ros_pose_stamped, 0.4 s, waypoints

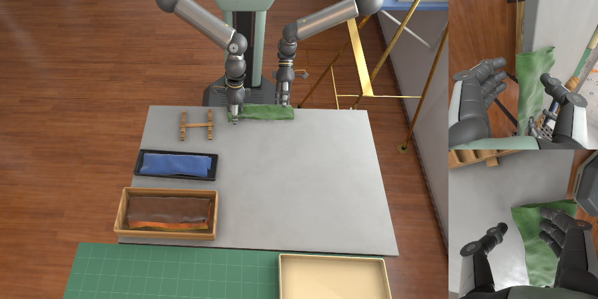R 602 -22 805, 16 0 -99, -99 0 -16, 52, tips 0 -36 145, 23 35 147, 0 34 146, -23 34 147. L 518 179 786, 72 -2 -70, 70 -1 72, 56, tips 0 38 145, 23 -36 147, 0 -36 147, -23 -36 147. Base. Camera 1456 16 1870, -54 -6 -84, -5 100 -4
right_pose: {position: {x: 0.6021, y: -0.0219, z: 0.8046}, orientation: {x: -0.704, y: 0.706, z: -0.058, w: 0.056}}
right_gripper: {position: 0.0524}
right_thumb: {thumb_x: 0.0000, thumb_y: -0.0356, thumb_z: 0.1451}
right_index: {index_x: 0.0230, index_y: 0.0345, index_z: 0.1466}
right_middle: {middle_x: 0.0000, middle_y: 0.0345, middle_z: 0.1465}
right_ring: {ring_x: -0.0230, ring_y: 0.0343, ring_z: 0.1468}
left_pose: {position: {x: 0.5181, y: 0.1792, z: 0.7858}, orientation: {x: 0.658, y: 0.645, z: 0.270, w: 0.280}}
left_gripper: {position: 0.0561}
left_thumb: {thumb_x: 0.0000, thumb_y: 0.0380, thumb_z: 0.1452}
left_index: {index_x: 0.0230, index_y: -0.0357, index_z: 0.1466}
left_middle: {middle_x: 0.0000, middle_y: -0.0358, middle_z: 0.1469}
left_ring: {ring_x: -0.0230, ring_y: -0.0361, ring_z: 0.1467}
base: {forward: 0.0000, left: 0.0000, turn_left: 0.000}

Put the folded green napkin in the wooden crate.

right_pose: {position: {x: 0.6022, y: -0.0221, z: 0.8028}, orientation: {x: -0.704, y: 0.706, z: -0.059, w: 0.056}}
right_gripper: {position: 0.0530}
right_thumb: {thumb_x: 0.0000, thumb_y: -0.0360, thumb_z: 0.1452}
right_index: {index_x: 0.0230, index_y: 0.0365, index_z: 0.1476}
right_middle: {middle_x: 0.0000, middle_y: 0.0348, middle_z: 0.1465}
right_ring: {ring_x: -0.0230, ring_y: 0.0344, ring_z: 0.1470}
left_pose: {position: {x: 0.5197, y: 0.1782, z: 0.7848}, orientation: {x: 0.657, y: 0.645, z: 0.270, w: 0.280}}
left_gripper: {position: 0.0576}
left_thumb: {thumb_x: 0.0000, thumb_y: 0.0382, thumb_z: 0.1452}
left_index: {index_x: 0.0230, index_y: -0.0361, index_z: 0.1467}
left_middle: {middle_x: 0.0000, middle_y: -0.0368, middle_z: 0.1469}
left_ring: {ring_x: -0.0230, ring_y: -0.0371, ring_z: 0.1467}
base: {forward: 0.0000, left: -0.0001, turn_left: 0.001}
